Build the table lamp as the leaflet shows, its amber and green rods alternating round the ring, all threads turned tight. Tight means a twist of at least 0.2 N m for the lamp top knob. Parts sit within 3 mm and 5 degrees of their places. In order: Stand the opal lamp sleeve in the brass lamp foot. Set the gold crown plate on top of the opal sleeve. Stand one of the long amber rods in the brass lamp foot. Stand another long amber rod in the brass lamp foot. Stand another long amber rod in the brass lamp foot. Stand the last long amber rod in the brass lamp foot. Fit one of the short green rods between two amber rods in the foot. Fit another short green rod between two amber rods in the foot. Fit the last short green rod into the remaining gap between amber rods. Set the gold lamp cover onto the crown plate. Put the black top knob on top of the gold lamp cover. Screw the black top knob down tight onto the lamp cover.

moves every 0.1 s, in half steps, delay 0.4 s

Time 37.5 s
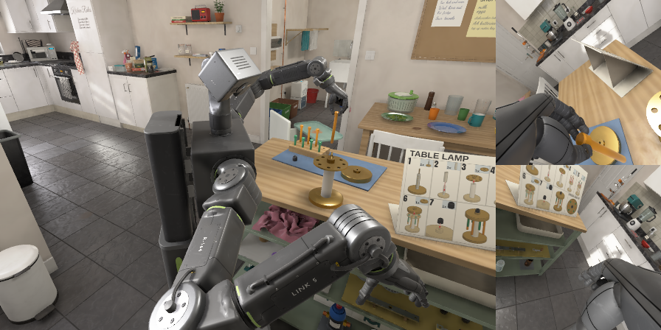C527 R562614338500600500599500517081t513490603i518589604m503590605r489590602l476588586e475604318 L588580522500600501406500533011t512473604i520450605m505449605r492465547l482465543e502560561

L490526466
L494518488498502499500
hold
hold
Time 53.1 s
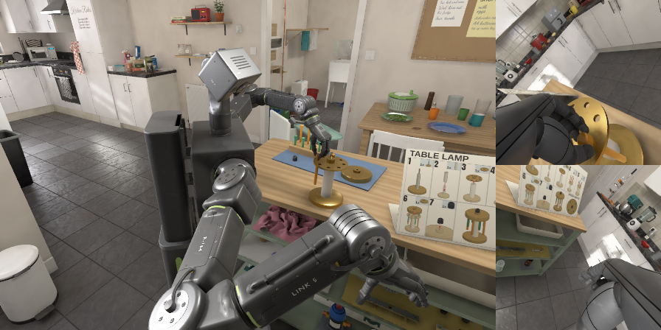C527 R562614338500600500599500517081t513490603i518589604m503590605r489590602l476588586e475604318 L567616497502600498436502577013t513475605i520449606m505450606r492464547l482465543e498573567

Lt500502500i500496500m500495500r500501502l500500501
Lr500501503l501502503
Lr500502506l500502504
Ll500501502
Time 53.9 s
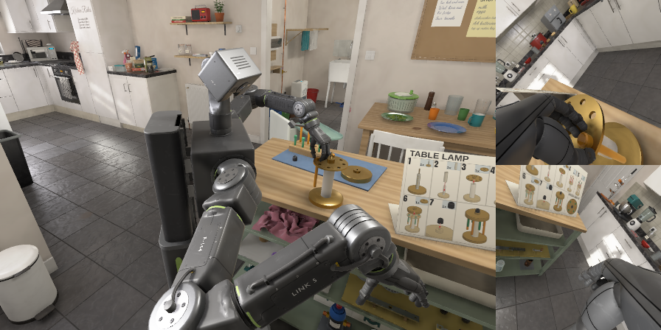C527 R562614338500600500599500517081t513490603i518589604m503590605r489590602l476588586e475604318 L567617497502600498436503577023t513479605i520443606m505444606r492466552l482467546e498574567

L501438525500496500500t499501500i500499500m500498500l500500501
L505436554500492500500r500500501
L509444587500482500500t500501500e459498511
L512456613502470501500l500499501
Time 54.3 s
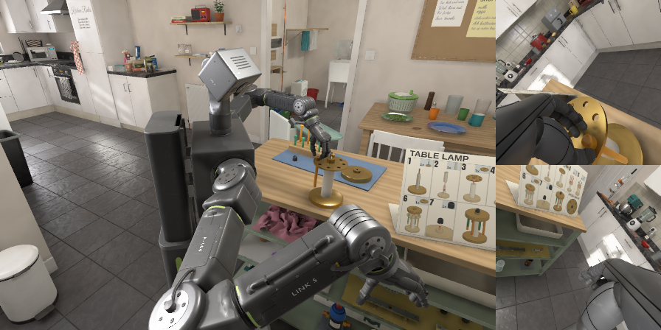C527 R562614338500600500599500517081t513490603i518589604m503590605r489590602l476588586e475604318 L567613497502600498436503577023t513479605i520443606m505443606r492466554l482468548e498573567

L513468629502460501500
L513478638502454501500
L516486641502452501500
L515492643502450501500
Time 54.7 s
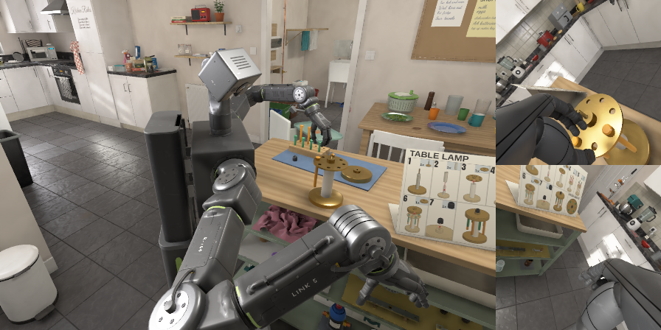C527 R562614337500600500599500517081t513490603i518589604m503590605r489590602l476588586e475604318 L569603509502600498429503570025t512479605i520442606m505442606r492466555l482468549e492572569

L515496643502450501500
L515500643502448501500
L516504641502448501500e483506503
L516508641502448501500e488500501
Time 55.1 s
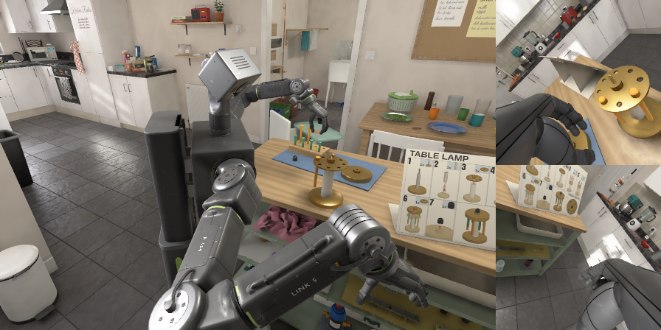C527 R562614338500600500599500517081t513490603i518589604m503590605r489590602l476588586e475604318 L571600529502600499415502552025t513479605i520442606m505441606r492466555l482467550e486575571

L516510641502450501500
L516514641502450501500
L516518641504450500500
L516522641504448500500
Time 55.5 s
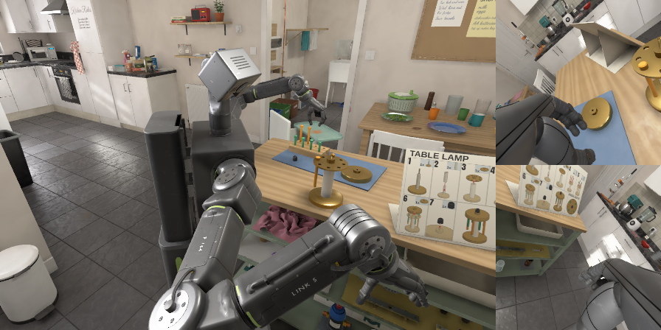C527 R562614338500600500599500517081t513490603i518589604m503590605r489590602l476588586e475604318 L575600556501600499402501521025t513479605i520442606m505441606r492466555l482467550e481578572

L515524638503448499500
L515528638502448501500
L516536637502452501500
L515544634504454502500e555492487
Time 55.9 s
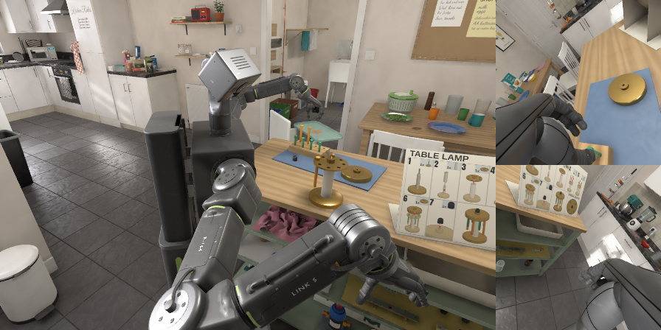C527 R562614338500600500599500517081t513490603i518589604m503590605r489590602l476588586e475604318 L578603580500600499400500493025t513479605i520442606m505441606r492466555l482467550e483578572

L513552620504462500500e560494487
L509556600504472500500e555508487
L507554572e544516488
L504548542503492499500e529514492
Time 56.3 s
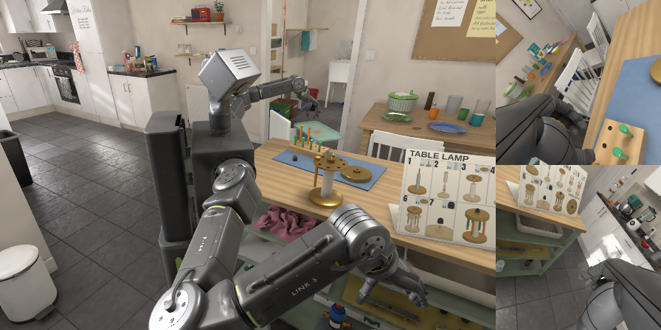C527 R562614338500600500599500517081t513490603i518589604m503590605r489590602l476588586e475604318 L581609603500600498406499465025t513479605i520442606m505441606r492466555l482467550e490577570

L502534519e513510495
L499518506503498499500
hold
hold
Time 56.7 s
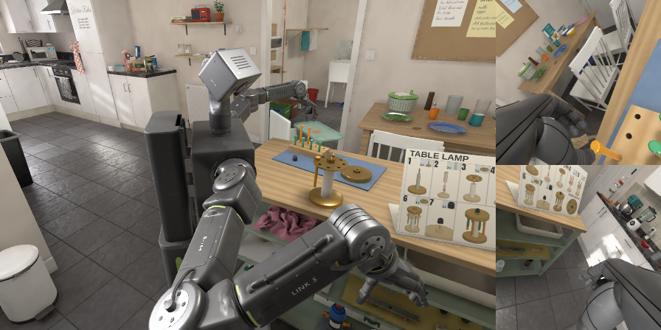C527 R562614338500600500599500517081t513490603i518589604m503590605r489590602l476588586e475604318 L582618617499600499411499454025t513479605i520442606m505441606r492466555l482467550e498579568

hold
hold
hold
L499498497
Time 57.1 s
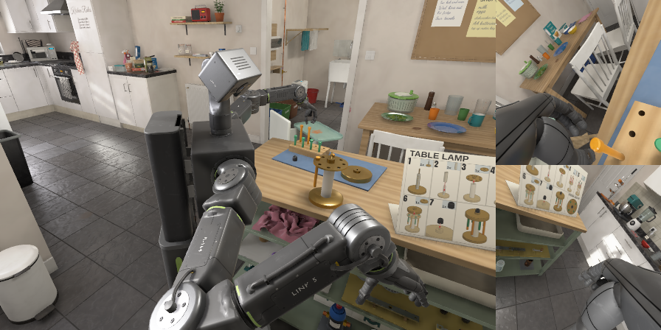C527 R562614338500600500599500517081t513490603i518589604m503590605r489590602l476588586e475604318 L582620618500600500412500453025t513479605i520442606m505441606r492466555l482467550e499579568

hold
L499498497
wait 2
L498506499
L499514497
L499526497
L501536498t500496500i499504500m500504500
L500536500t500494500i499506500m500506500
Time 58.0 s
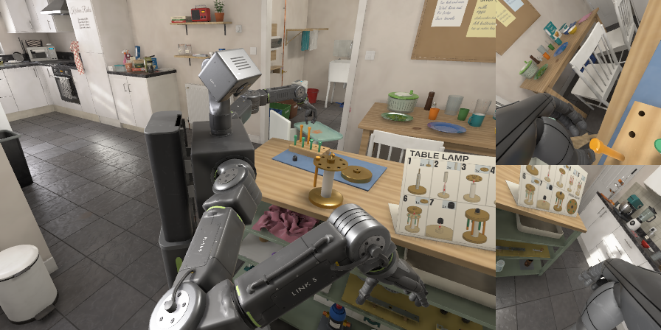C527 R562614338500600500599500517081t513490603i518589604m503590605r489590602l476588586e475604318 L583621617500600500412500453025t513479605i520442606m505441606r492466555l482467550e499579568

L500528500i500506500m500506500
L498516499t500495500i500506500m500507500
Lt500495500i500506500m500507500
Lt500498499i500502499m500502499
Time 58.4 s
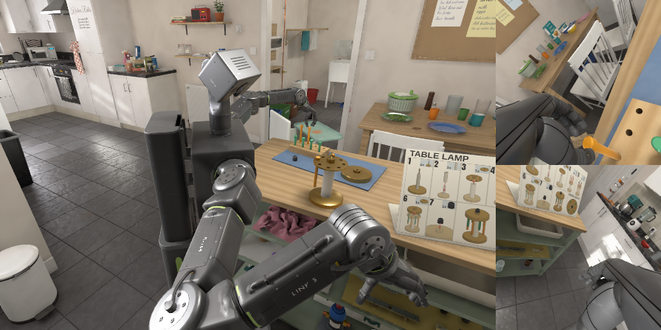C527 R562614338500600500599500517081t513490603i518589604m503590605r489590602l476588586e475604318 L583626617500600500412500453019t513477605i520445606m505444606r492466555l482467550e499581568

Lt501493498i499503499m500502498
Lt501488496i499503498m500504497r500500497l500500498
Ll501500498
L498490499i499505498m500505498
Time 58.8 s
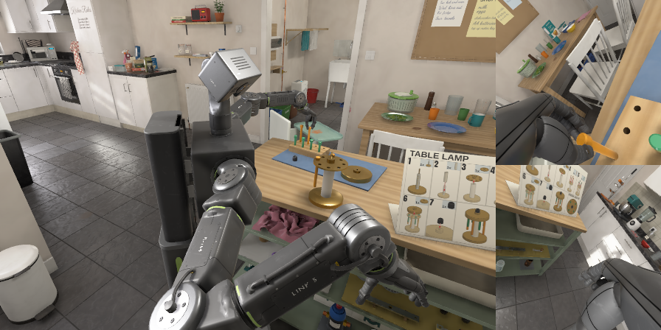C527 R562614338500600500599500517081t513490603i518589604m503590605r489590602l476588586e475604318 L583628617500600500412500453013t512475605i520450606m505450607r492466555l482467550e499582569

L498476499r500500498l501500498
L498454499r499500498
L497432496
L498414486500502500500r500500498l500500498
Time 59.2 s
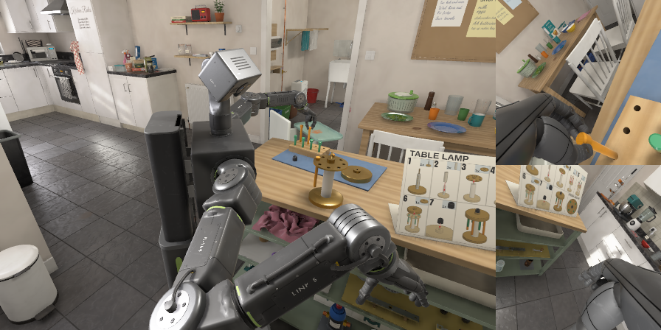C527 R562614338500600500599500517081t513490603i518589604m503590605r489590602l476588586e475604318 L583628617500600500412500453012t513473604i520449605m505449606r492466552l483467548e499582569

L496402471500506500500
L494398444500512500500
L492400420500518500500r500499498l500499498e462468504
L490408402500526500500e460472505
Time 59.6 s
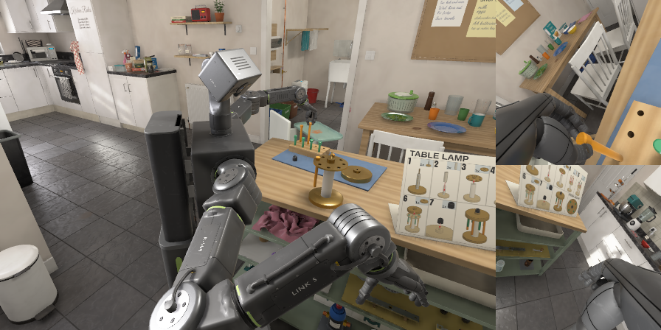C527 R562614338500600500599500517081t513490603i518589604m503590605r489590602l476588586e475604318 L583618617500600500411500453012t513473604i520449605m505449606r492466551l483467546e499579568

L489416390500534500500e469476505
L490424384499538502500e475482501
L490430378499540502500r499499499l500499499e482484500
L489436375497540501500e485484499
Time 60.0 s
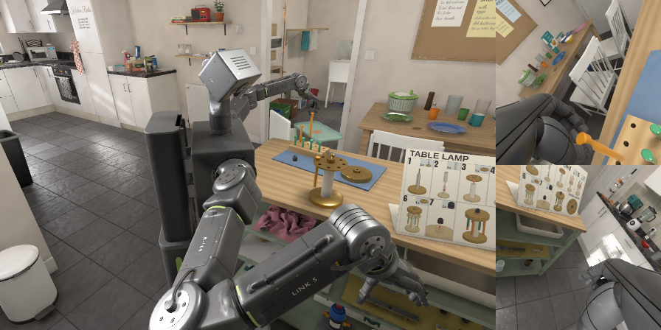C527 R562614338500600500599500517081t513490603i518589604m503590605r489590602l476588586e475604318 L582602605500600500408500462012t513473604i520449605m505449606r492465548l482466544e493574569

L489440372497542501500e490484497
L488446370497542501500e495484496
L489450368497542501500e501480494
L489452366497540501500e503470490
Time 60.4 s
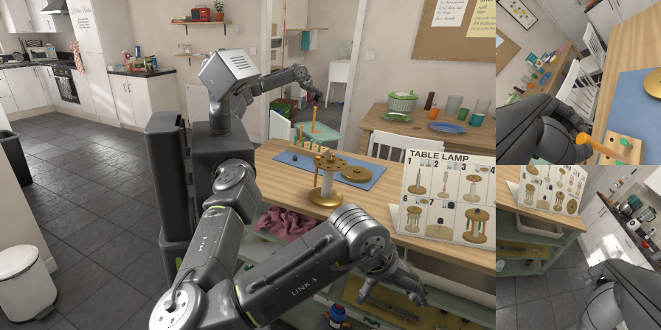C527 R562614338500600500599500517081t513490603i518589604m503590605r489590602l476588586e475604318 L581590585500600501401500483012t513473604i520449605m506449606r491464547l482465543e489571569

L489456366497540501500e503458486
L488460365497542501500e506456483
L488462365499542502500
L488466363497540501500
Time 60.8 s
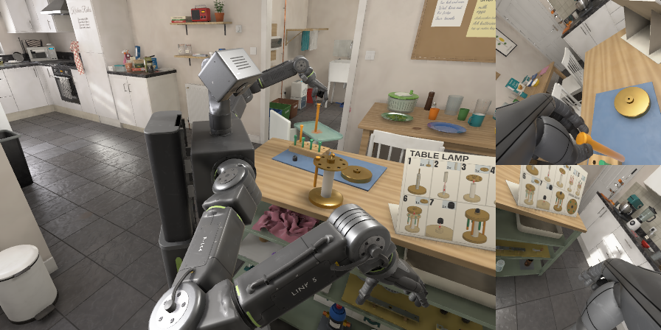C527 R562614338500600500599500517081t513490603i518589604m503590605r489590602l476588586e475604318 L579581564500600501400500507012t513473604i520449605m506449606r491464547l482465543e489568568

L488470363497540501500
L488474363498540499500e531468477
L488478361498542499500e533466474
L488484359498542499500e539466470
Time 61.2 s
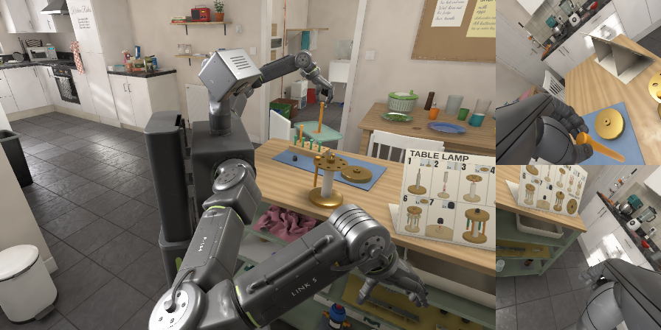C527 R562614338500600500599500517081t513490603i518589604m503590605r489590602l476588586e475604318 L578575544500600501404500527012t513473604i520449605m506449606r491464547l482465543e490562566

L488488359497542501500e543468467
L488498359497540501500e548472465
L488508361497538501500e551476463
L487524367497534501500e549480464
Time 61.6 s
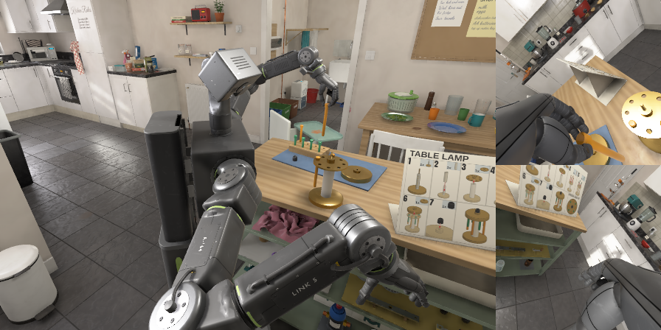C527 R562614338500600500599500517081t513490603i518589604m503590605r489590602l476588586e475604318 L576570518500600501414500551012t513473604i520449605m506449606r491464547l482465543e496555561

L489540377497530501500
L490556402497522501500
L492566429497514501500
L494558462
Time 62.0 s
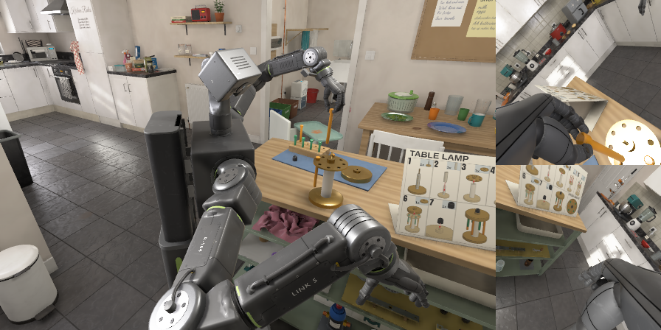C527 R562614337500600500599500517081t513490603i518589604m503590605r489590602l476588586e475604318 L575570497500600501426499567012t513473604i520449605m506449606r491464547l482465543e502552557

L495544482
L495526496
hold
L497504501
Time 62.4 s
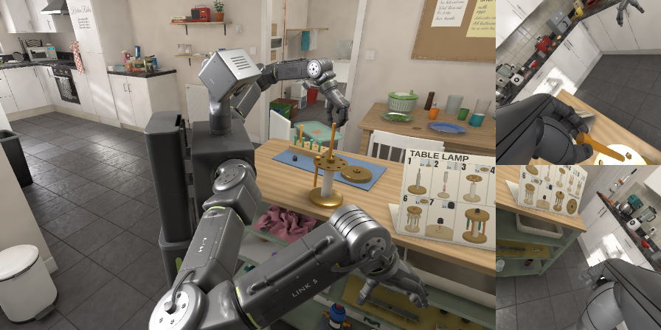C527 R562614337500600500599500517081t513490603i518589604m503590605r489590602l476588586e475604318 L574581481500600501435499576012t513473604i520449605m506449606r491464547l482465543e510551552

hold
hold
hold
hold
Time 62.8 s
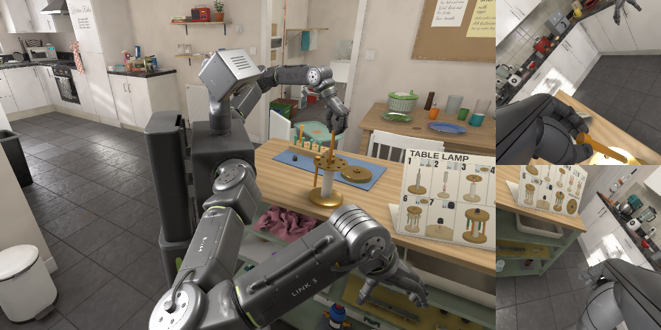C527 R562614337500600500599500517081t513490603i518589604m503590605r489590602l476588586e475604318 L573584480500600500435500576012t513473604i520449605m506449606r491464547l482465543e510552553

L496500503
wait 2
L494502504499500497500
L491504505500500496500
L491510505
L494516504
L496520503
L497518501
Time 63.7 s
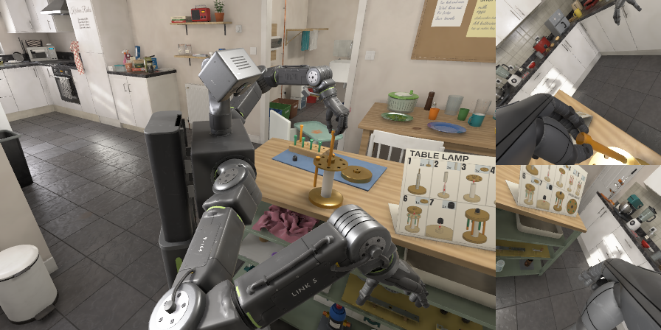C527 R562614337500600500599500517081t513490603i518589604m503590605r489590602l476588586e475604318 L573585480500600500435500576012t513473604i520449605m506449606r491464547l482465543e509553553

hold
hold
L496500503
hold
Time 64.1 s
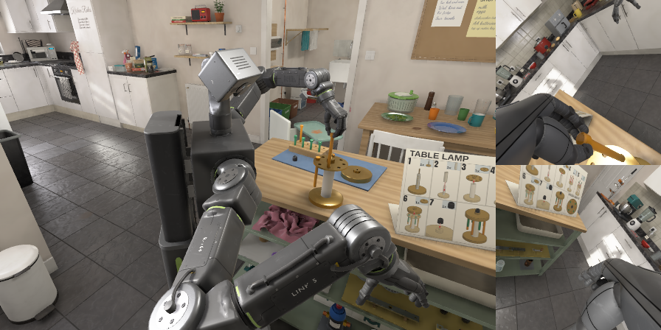C527 R562614337500600500599500517081t513490603i518589604m503590605r489590602l476588586e475604318 L573587480501600500435501576012t513473604i520449605m506449606r491464547l482465543e509554554

hold
hold
L497508501
L497520501
L497542501
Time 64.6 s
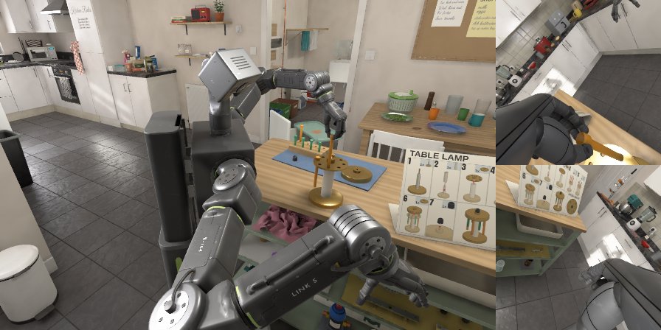C527 R562614337500600500599500517081t513490603i518589604m503590605r489590602l476588586e475604318 L573588480501600500435501576012t513473604i520449605m506449606r491464547l482465543e509554554

L498564504
L498586504
L496602503e510532512
L496600500e512530508
L496590500t500493498i500504499m500504498e511526505
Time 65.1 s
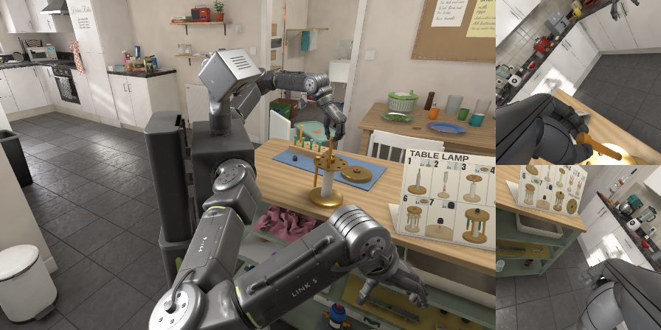C527 R562614337500600500599500517081t513490603i518589604m503590605r489590602l476588586e475604318 L573593480501600500435501576012t513473604i520449605m506449606r491464547l482465543e510556555

L497566501t500498500i500501500m500501500e509520504
L497546501t500501500i500499500m500499500
L497524501t500501500i499499500m500499500
Lt500502500i500498500m500498500
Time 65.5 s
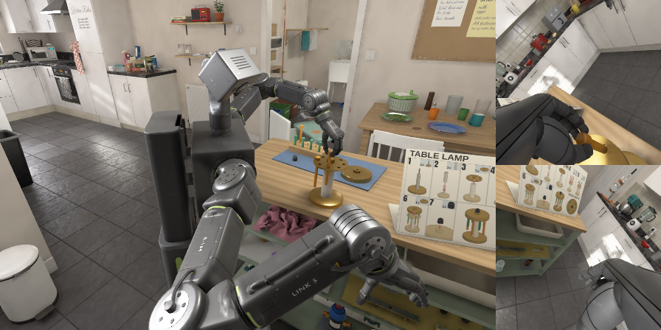C527 R562614337500600500599500517081t513490603i518589604m503590605r489590602l476588586e475604318 L573609480501600500435501576012t513473604i520449605m506449606r491464547l482465543e512562557

Lt500502500i500497500m500497500
Lt500504500i500496500m500496500
Lt500502500r500501501l500500501
Lr500501504
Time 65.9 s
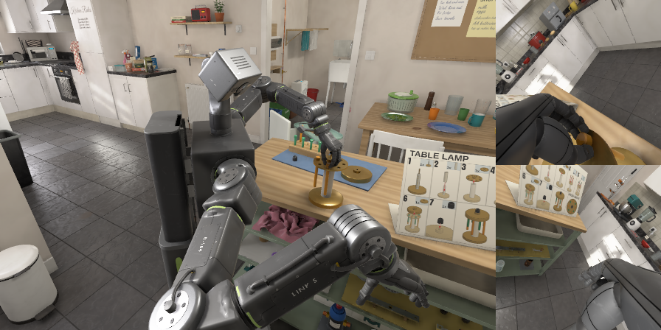C527 R562614337500600500599500517081t513490603i518589604m503590605r489590602l476588586e475604318 L573617480501600500435501576015t513475605i520448606m506447606r491464547l482465543e513563557

Lr500501503l500501503
Lr500501506l501502505
hold
Ll500500503
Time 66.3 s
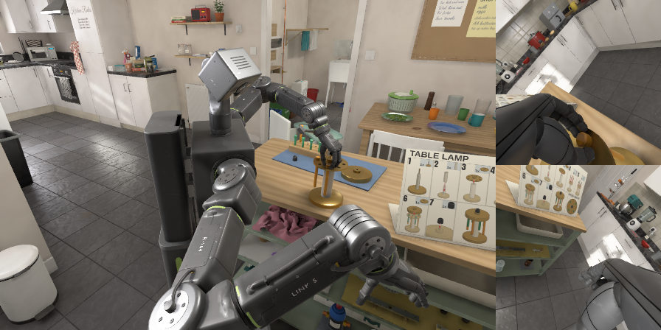C527 R562614337500600500599500517081t513490603i518589604m503590605r489590602l476588586e475604318 L573617480501600500435501576022t512478605i520444606m506443606r491465548l482465543e513563557

L496492503r500500502l500500501
L496482503l500500501
L498460504
L498440508l500500501
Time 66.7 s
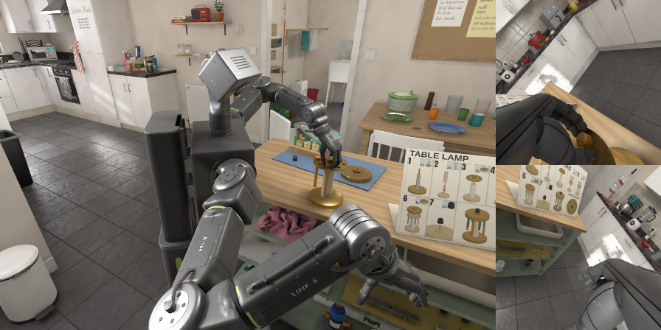C527 R562614337500600500599500517081t513490603i518589604m503590605r489590602l476588586e475604318 L573617480501600500435501576022t512478605i520444606m506443606r491466554l482467548e513563557

L499426530500496500500t500502500i500498500m500499500
L498422559500492500500e457490519
L498430590500482500500e440500531
L497444616500474500500e429510537
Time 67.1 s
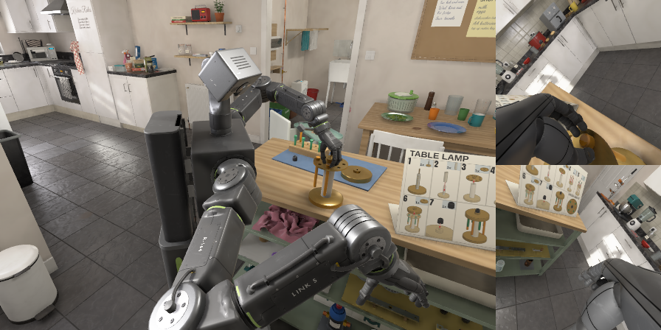C527 R562614337500600500599500517081t513490603i518589604m503590605r489590602l476588586e475604318 L573613481501600500435501576022t512478605i520444606m506443606r491466555l482467549e511562557

L496458632500466500500
L497470639500460500500
L498480641500456500500
L497488643502456501500
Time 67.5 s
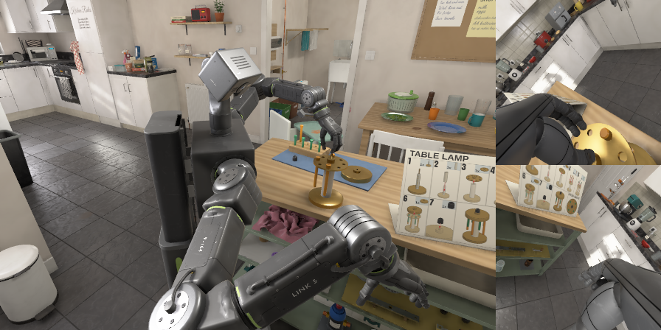C527 R562614337500600500599500517081t513490603i518589604m503590605r489590602l476588586e475604318 L573601491502600500430501571025t512480605i520442606m506442606r491466555l482467549e503562562

L498494646501456503500e445534522
L498498646501456503500e449530518
L498502646502454501500e455528514
L496506645502454501500e461528512
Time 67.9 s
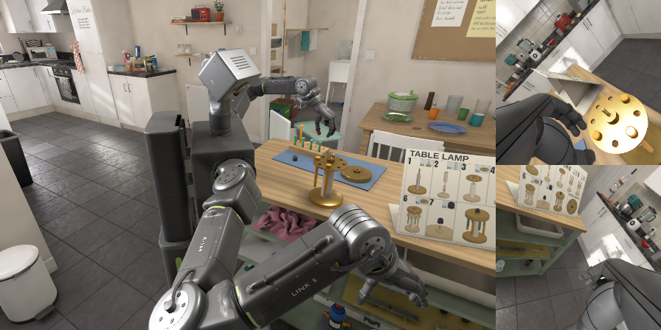C527 R562614338500600500599500517081t513490603i518589604m503590605r489590602l476588586e475604318 L573596511502600499418502557025t512480605i520442606m506442606r491466555l482467550e493566567

L497510643502454501500
L497512643502456501500
L497516643502456501500
L497518643502454501500
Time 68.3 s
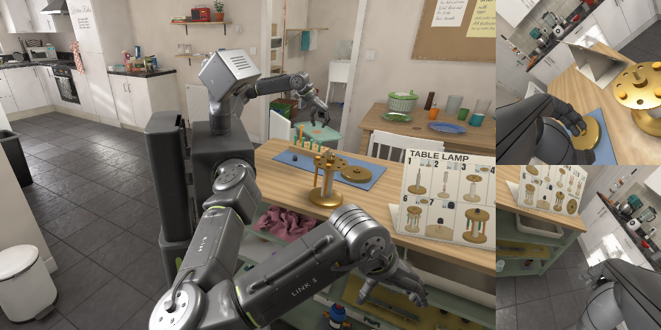C527 R562614338500600500599500517081t513490603i518589604m503590605r489590602l476588586e475604318 L573596538501600499405501531025t512480605i520442606m506442606r491466555l482467550e483573571

L497520643502454501500
L497524643502454501500
L497526643504456502500e503502499
L498530641504456500500e510494498
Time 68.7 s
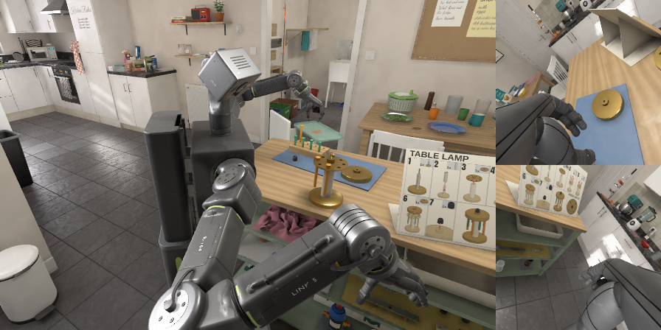C527 R562614338500600500599500517081t513490603i518589604m503590605r489590602l476588586e475604318 L573598562501600499400501506025t512480605i520442606m506442606r491466555l482467550e479577572

L498532641504456500500
L499536640503454499500
L498542637502458501500
L498550632503464499500
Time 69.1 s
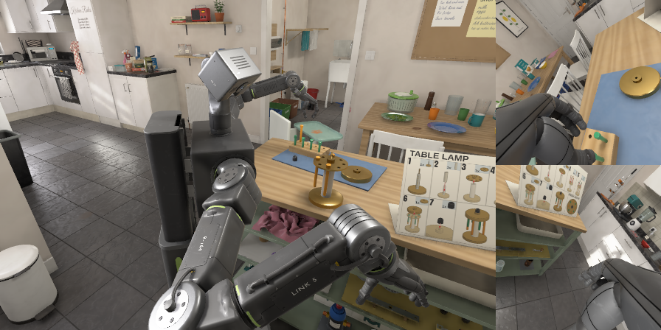C527 R562614338500600500599500517081t513490603i518589604m503590605r489590602l476588586e475604318 L573602586500600499402500480025t512480605i520442606m506442606r491466555l482467550e479578572

L497556616504472500500
L498560597504480500500
L497554565
L498544537
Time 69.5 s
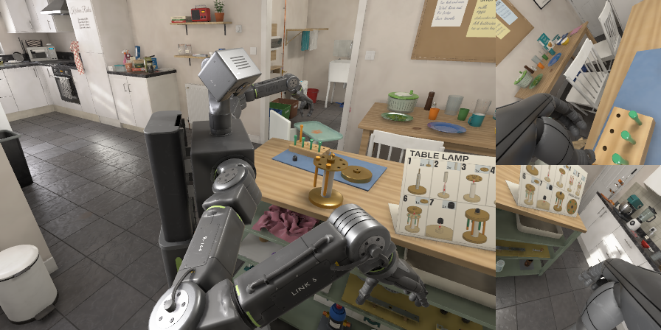C527 R562614338500600500599500517081t513490603i518589604m503590605r489590602l476588586e475604318 L573608609500600498410499457025t512480605i520442606m506442606r491466555l482467550e486577571

L499528515
L497514505
hold
hold
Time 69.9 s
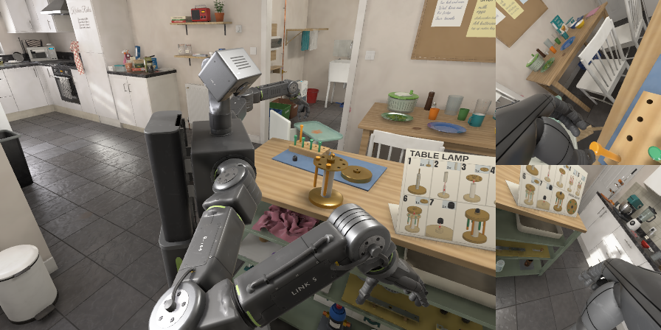C527 R562614338500600500599500517081t513490603i518589604m503590605r489590602l476588586e475604318 L573618624500600499415499447025t512480605i520442606m506442606r491466555l482467550e493579570

hold
hold
hold
L499498497
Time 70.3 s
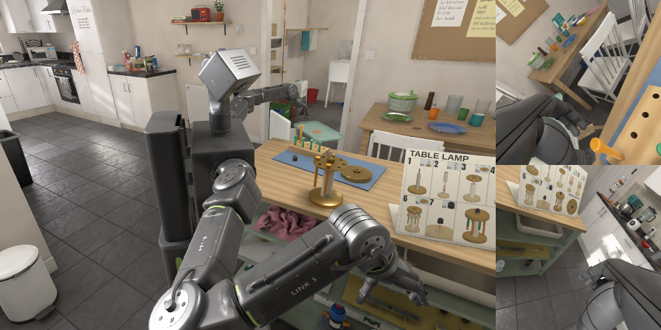C527 R562614338500600500599500517081t513490603i518589604m503590605r489590602l476588586e475604318 L573620626500600500415500447025t512480605i520442606m506442606r491466555l482467550e493580570

L500498496
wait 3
L498506499
L500514500
L500526500
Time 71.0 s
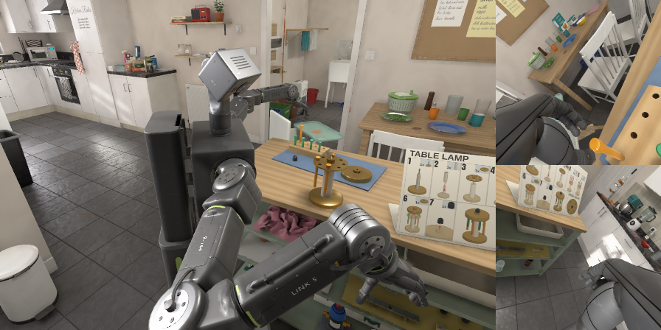C527 R562614338500600500599500517081t513490603i518589604m503590605r489590602l476588586e475604318 L573620625500600500415500447025t512480605i520442606m506442606r491466555l482467550e493580570

L501536498t500496500i500504500m500504500
L501536498t500493500i500506500m500506500
L498528499i500506500m500506500e502504501
L498516499t500494500i500506500m500507500e503496499
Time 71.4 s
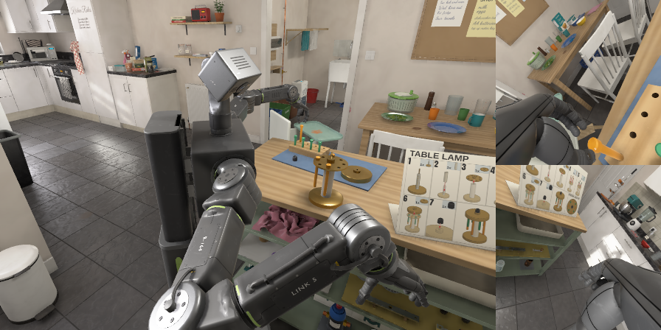C527 R562614338500600500599500517081t513490603i518589604m503590605r489590602l476588586e475604318 L573623625500600500415500447025t512480605i520442606m506442606r491466555l482467550e493580570

Lt500494499i500506499m500507499e503494499
Lt500497499i500502499m500502499
Lt501491497i499503499m499502498r500500499l501500499
Lt501488496i499504498m499503497r500500497l501500498
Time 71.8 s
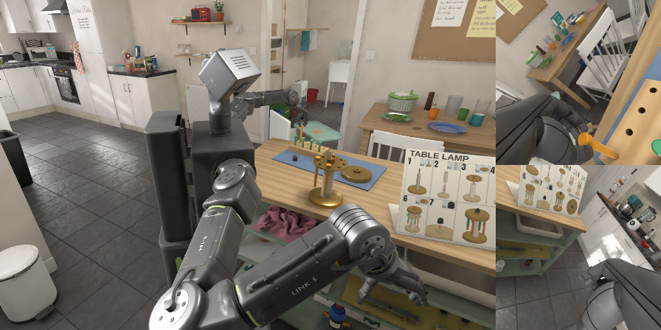C527 R562614338500600500599500517081t513490603i518589604m503590605r489590602l476588586e475604318 L573628625500600500415500447014t512474605i520447606m506448606r491466555l482467550e493582570

L497498501t501489497
L498490499i499506498m500505498l501500498
L498476499r500500498l501500498
L498454499r500500498
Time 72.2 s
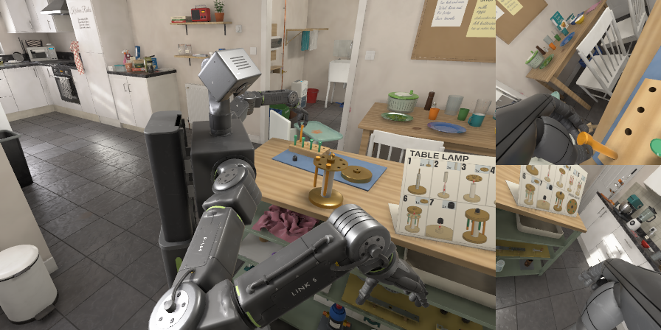C527 R562614338500600500599500517081t513490603i518589604m503590605r489590602l476588586e475604318 L573628625500600500415500447012t512473604i520448606m505449605r491466554l482467549e493581570

L499434497
L499414488500502500500r500500498l500500498
L501404476500504500500
L504398451500510500500
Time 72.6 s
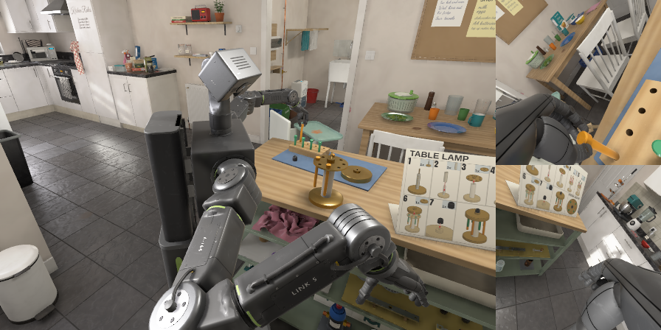C527 R562614338500600500599500517081t513490603i518589604m503590605r489590602l476588586e475604318 L573625625500600500415500447011t512473604i520448605m505450605r492466551l483467546e493580570

L507400426500518500500r500499498l500499499
L509408404500528500500
L510418392500534500500
L510430383500538500500e478480500
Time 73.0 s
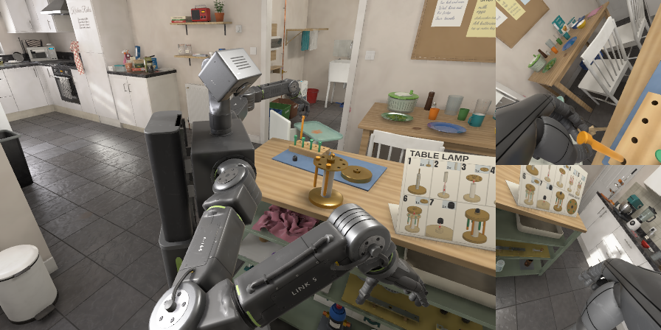C527 R562614338500600500599500517081t513490603i518589604m503590605r489590602l476588586e475604318 L574610622500600500414500449011t512473604i520448605m505450605r492467550l482467544e492576569

L513438377500540500500
L513446373497540501500m500504499r500499499l500499499
L512450370497542501500
L513456368497542501500
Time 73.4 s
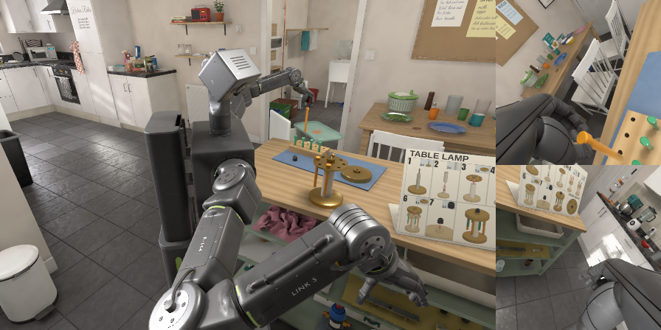C527 R562614338500600500599500517081t513490603i518589604m503590605r489590602l476588586e475604318 L576596605500600501407501464011t512473604i520448605m505450605r492466548l482466544e488572570

L513460368497542501500e509478491
L514464367497540501500
L514466365497540501500
L514468365498542499500
